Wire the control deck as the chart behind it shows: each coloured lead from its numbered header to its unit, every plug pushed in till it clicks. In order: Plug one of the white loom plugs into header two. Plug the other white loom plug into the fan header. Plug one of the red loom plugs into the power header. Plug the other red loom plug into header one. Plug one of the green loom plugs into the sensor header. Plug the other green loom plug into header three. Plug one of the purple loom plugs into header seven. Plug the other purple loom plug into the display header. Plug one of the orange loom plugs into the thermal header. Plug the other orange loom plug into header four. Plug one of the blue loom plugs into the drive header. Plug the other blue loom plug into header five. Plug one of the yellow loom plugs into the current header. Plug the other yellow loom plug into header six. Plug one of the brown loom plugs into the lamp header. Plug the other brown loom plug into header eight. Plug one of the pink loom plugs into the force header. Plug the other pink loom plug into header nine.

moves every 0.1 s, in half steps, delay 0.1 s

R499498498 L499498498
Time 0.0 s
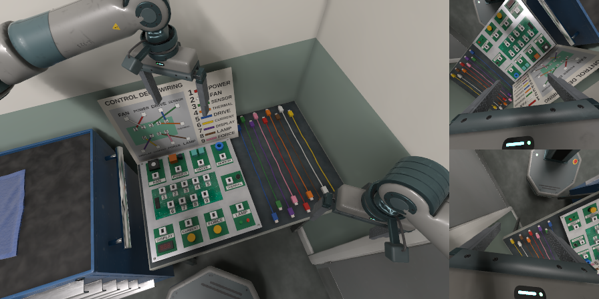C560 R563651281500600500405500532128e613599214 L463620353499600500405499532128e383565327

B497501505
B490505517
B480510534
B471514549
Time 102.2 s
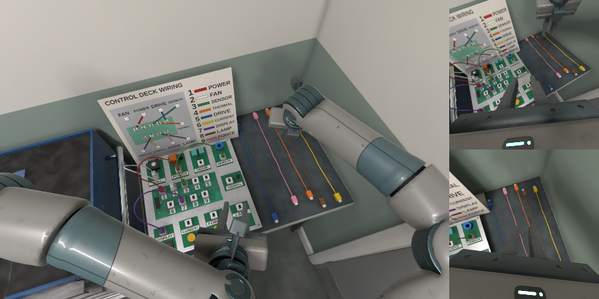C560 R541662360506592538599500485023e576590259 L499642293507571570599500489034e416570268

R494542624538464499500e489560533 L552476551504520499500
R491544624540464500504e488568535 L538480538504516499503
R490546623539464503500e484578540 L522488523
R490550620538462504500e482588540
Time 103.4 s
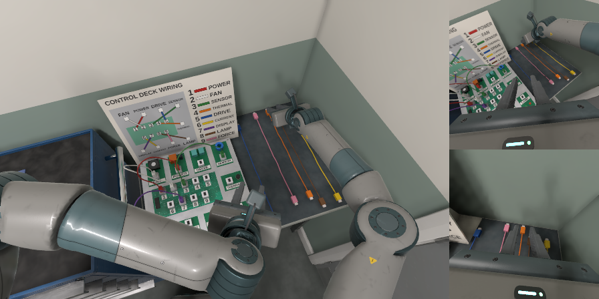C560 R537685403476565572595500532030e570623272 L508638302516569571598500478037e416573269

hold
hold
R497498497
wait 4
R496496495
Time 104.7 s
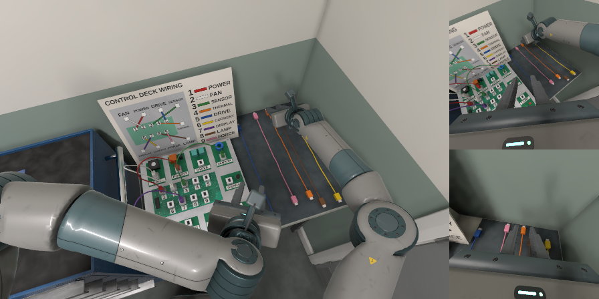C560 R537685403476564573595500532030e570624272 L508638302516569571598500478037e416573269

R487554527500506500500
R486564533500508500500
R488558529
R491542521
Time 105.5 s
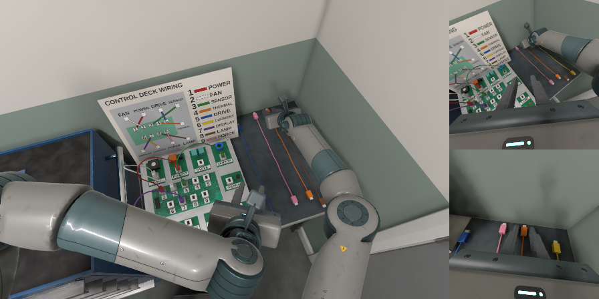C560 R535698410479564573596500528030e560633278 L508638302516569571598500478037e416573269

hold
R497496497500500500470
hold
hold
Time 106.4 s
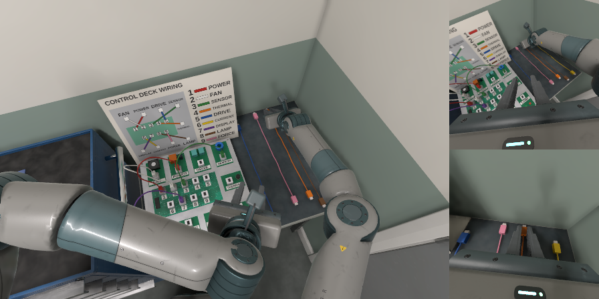C560 R535697410479564574596500527015e561631278 L508638302516569571598500478037e416573269

R511418451490502498500
R521406426483504496500
R525402407479504494500e557402453
R530402394476504494500
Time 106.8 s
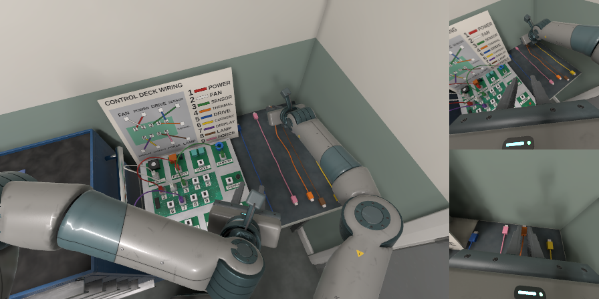C560 R536687404481567572597500526015e566622274 L508638302516569571598500478037e416573269

R534402389475506495500
R534402386474508494500
R535402388474508494500
R534402389474510494500
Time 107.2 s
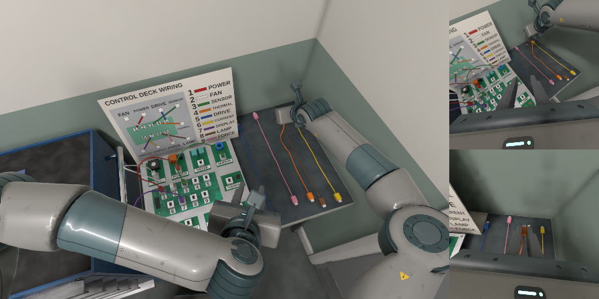C560 R542672388485576564597500523015e576607264 L508638302516569571598500478037e416573269

R534402389475510495500
R535402391473512497500
R536402389473512497500e522444452
R536400389473514497500e516442454
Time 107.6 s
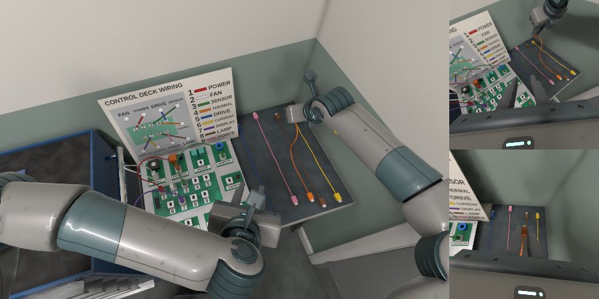C560 R547657372491583554598500517015e583597255 L508638302516569571598500478037e416573269

R538400391473516497500
R538400391473518497500
R539400392472518498500
R537402396475518498500
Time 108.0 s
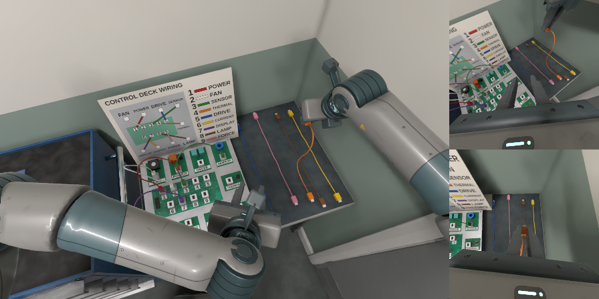C560 R554642355496590543600500509015e586589246 L508638302516569571598500478037e416573269

R534400405476520500500
R527400421480522499500
R520402438484524500500e481450490
R517410459484528500500e470450502
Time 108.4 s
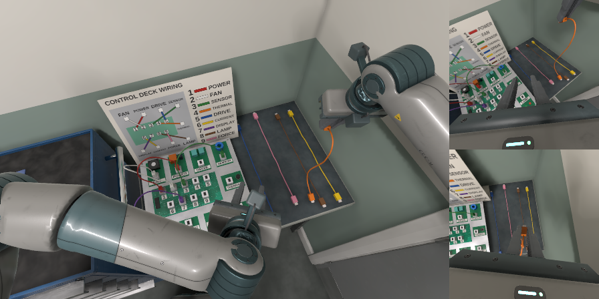C560 R560625339501595531600500497015e587581240 L508638302516569571598500478037e416573269

R519422476486532502500e462452514
R522432486486538502500
R522440489486542502500
R516444488486546502500
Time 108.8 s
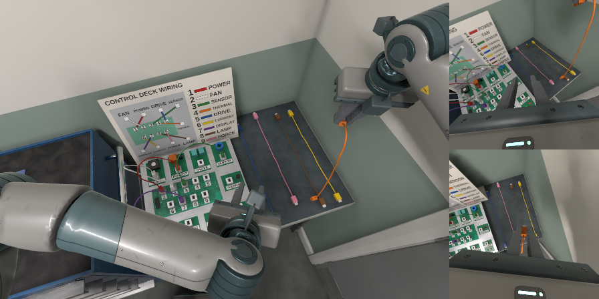C560 R563614335504597524598501482015e583575241 L508638302516569571598500478037e416573269

R511446488485548505500
R501446486487548506500
R491450487487548506500
R480452486487548506500
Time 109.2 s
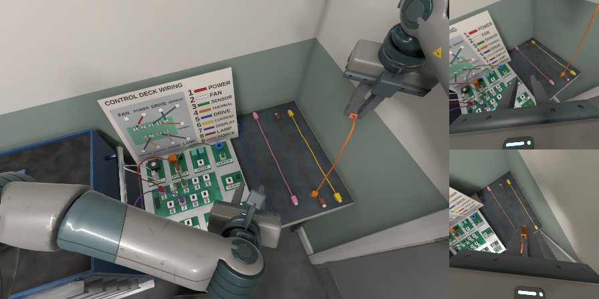C560 R566606334506599515591501458015e576569245 L508638302516569571598500478037e416573269

R470456486487548506500
R459456486487548509500
R449460483488548510500
R442462482488548510500
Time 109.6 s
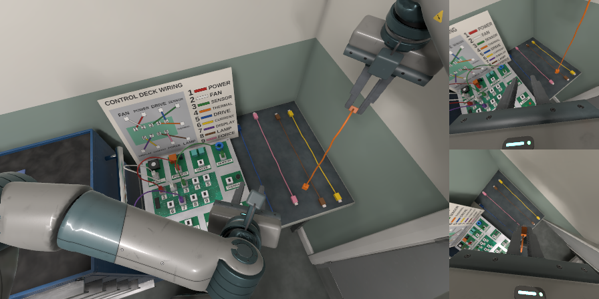C560 R562599332505600507576500436015e568565250 L508638302516569571598500478037e416573269

R436464481491548511500
R431466481492546512500
R428468481492546512500
R428470478492546515500
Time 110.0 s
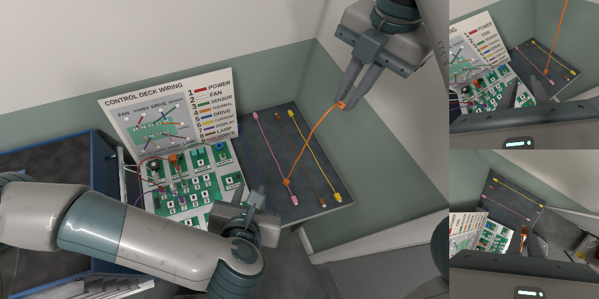C560 R553594330500600500557500418015e561562253 L508638302516569571598500478037e416573269

R429472476492548515500e476484502
R434474475495548515500
R438476474495548515500
R445478470496548517500
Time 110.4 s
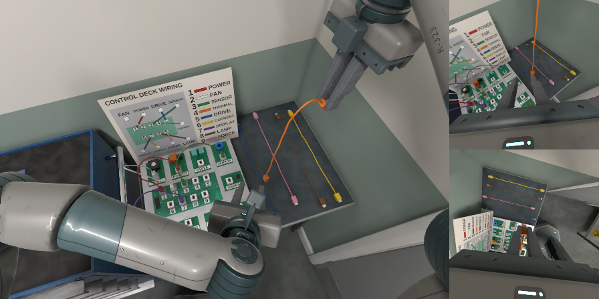C560 R543590327492600497534500406015e558559252 L508638302516569571598500478037e416573269

R451480468496548517500
R460482466499548517500
R466484466499546517500
R473488468500542516500
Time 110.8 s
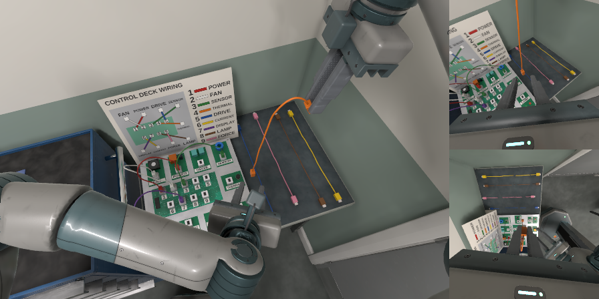C560 R535587323483599499509500400015e561557248 L508638302516569571598500478037e416573269

R478490471500538513500
R485492476501530510500
R489492481501522507500
hold
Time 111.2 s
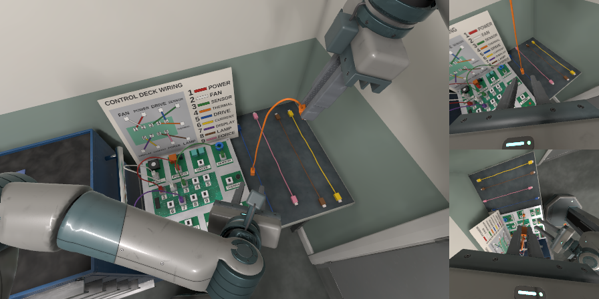C560 R531585319476597504487500401015e567557242 L508638302516569571598500478037e416573269

R496496493500506503500
hold
hold
hold
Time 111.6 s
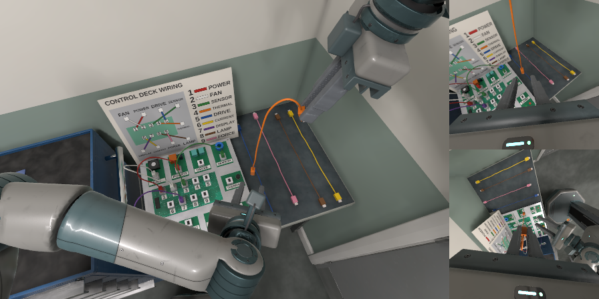C560 R531585317474597505481500402015e568557240 L508638302516569571598500478037e416573269

hold
R500498497 L498514504
R506498498 L497532515
R507498499 L499560533
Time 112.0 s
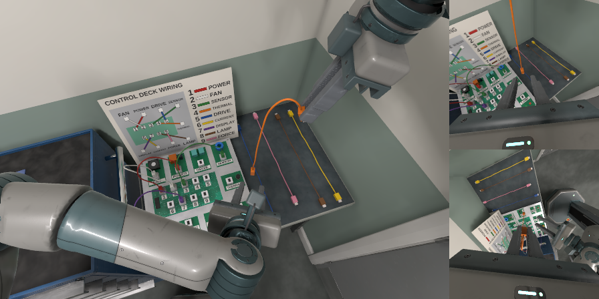C560 R531585317474597505481500402015e568557240 L508639302516569571598500478037e416573269

R507498499 L498576544499500498500e502550524
R504498499 L497574542
L496558532
L497534518
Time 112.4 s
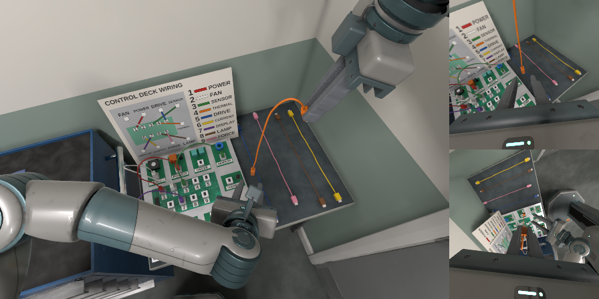C560 R532585318474597505481500402015e569557240 L508649308516569570598500478037e416579272

hold
hold
hold
hold
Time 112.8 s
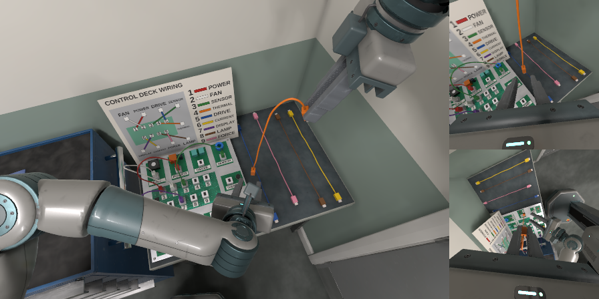C560 R533585318474597505481500402015e569557240 L508654311516569570598500478037e416582274

L500504513
L505508527
L510514545
L513516552500502500500
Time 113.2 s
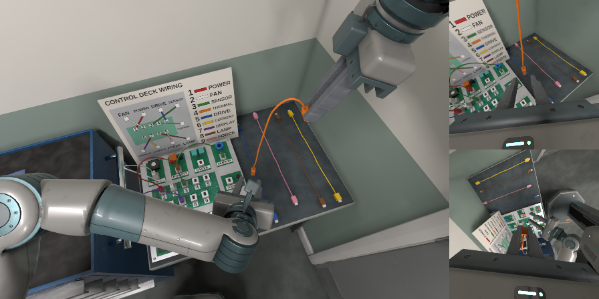C560 R533585318474597505481500402015e569557240 L509655313516569570598500478037e416583274

L511516549
L507512536
L503506521
L501500510
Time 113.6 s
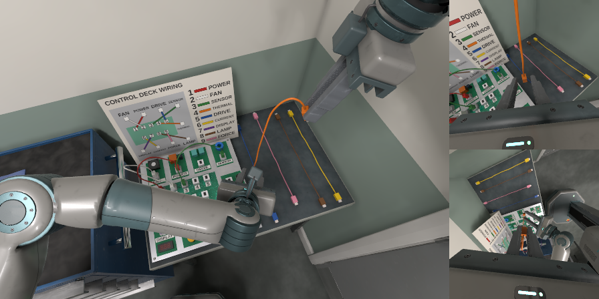C560 R533585318474597505481500402015e569557240 L511658321516570570597500477037e417587276

hold
hold
hold
L497498497500500500463
hold
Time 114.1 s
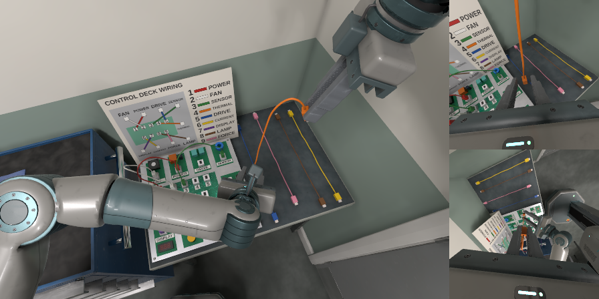C560 R533585318474597505481500402015e569557240 L511658322517570570597500477037e417588276

hold
hold
hold
hold
R490518498501498502500 L483498493500492500500
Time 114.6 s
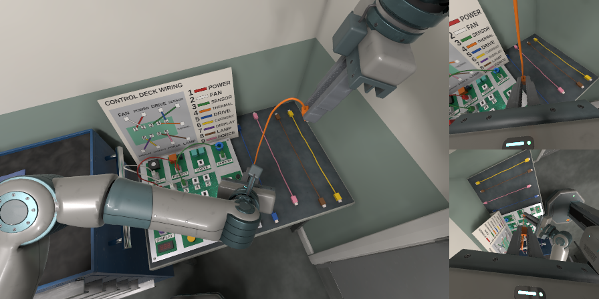C560 R533585318474597505481500402015e569557240 L511658322517570570597500477011e417588276

R482544500502494506500 L468500488500482500500
R470582502502488511500 L445502479498470501500
R460610503502482517500e551558507 L427506471498460501500e509486492
R453630504501478520500e552568511 L410510469498452501500
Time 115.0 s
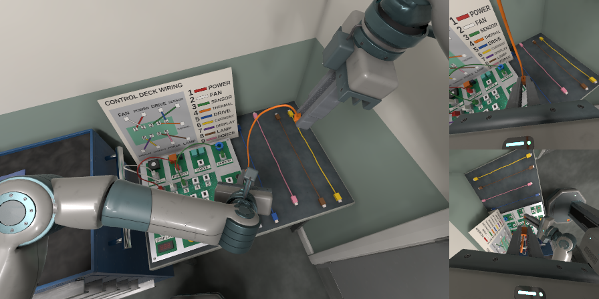C560 R530593318471596504485500401015e572560240 L506658320510570571599500487011e417588276

R449638505503478521500 L398518474498450501500
R446640505503478521500 L385532489498452501500
R447640506503478521500 L378548505498456501500
R447640506500478521500 L376564525498466501500
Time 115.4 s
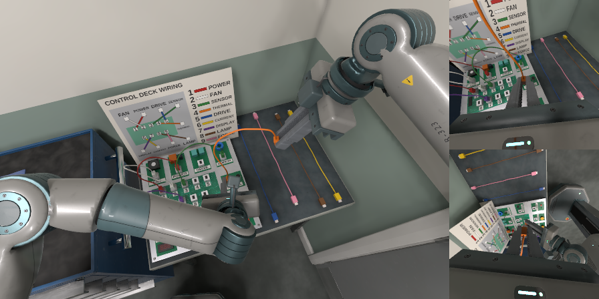C560 R522618319460592501499500400015e581574243 L488663317490570570599500515011e414587276

R447640506500478521500 L381574540498474501500
R448640508500478521500e511576541 L386580551498482501500
R447638509500478521500e504572541 L394580555498488501500
R445638510499478520500 L416566546500492500500
